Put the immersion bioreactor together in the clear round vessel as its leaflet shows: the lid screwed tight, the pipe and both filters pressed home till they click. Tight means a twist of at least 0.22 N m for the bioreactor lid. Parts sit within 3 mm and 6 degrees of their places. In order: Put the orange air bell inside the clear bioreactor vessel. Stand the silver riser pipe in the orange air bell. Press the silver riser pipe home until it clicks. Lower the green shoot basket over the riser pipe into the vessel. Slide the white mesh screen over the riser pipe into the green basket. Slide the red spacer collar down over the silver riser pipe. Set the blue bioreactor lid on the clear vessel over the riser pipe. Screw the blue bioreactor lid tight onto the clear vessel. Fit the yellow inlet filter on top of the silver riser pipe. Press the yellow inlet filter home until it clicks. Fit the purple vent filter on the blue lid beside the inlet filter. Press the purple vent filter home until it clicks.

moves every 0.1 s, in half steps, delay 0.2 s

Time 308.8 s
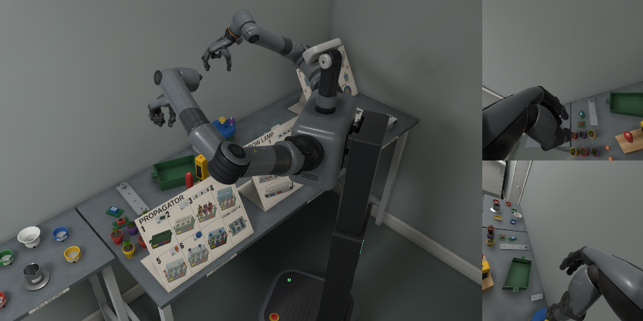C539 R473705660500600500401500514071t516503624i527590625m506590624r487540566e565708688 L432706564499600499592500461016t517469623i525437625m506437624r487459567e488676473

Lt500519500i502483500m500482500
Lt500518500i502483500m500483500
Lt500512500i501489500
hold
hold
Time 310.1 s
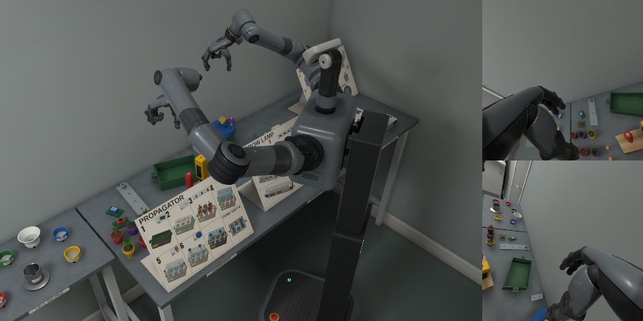C539 R473705660500600500401500514071t516503624i527590625m506590624r487540566e565708688 L432706563499600499592500461070t517497624i527411625m506410624r487459567e488676473

done
